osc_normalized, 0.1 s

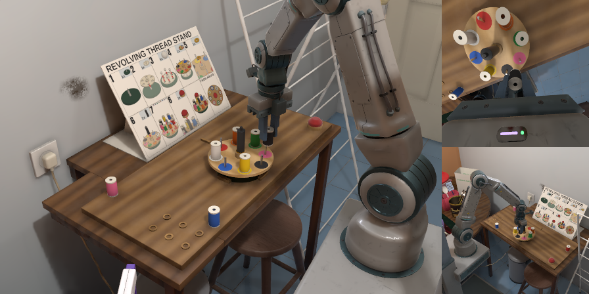R 420 -218 923, -1 0 -100, -42 -91 1, 25. Camera -14 781 1580, 42 -73 -54, -86 -50 0

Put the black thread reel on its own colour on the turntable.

[0.007, 0.045, -0.025, 0.000, 0.000, 0.000, 1.00]
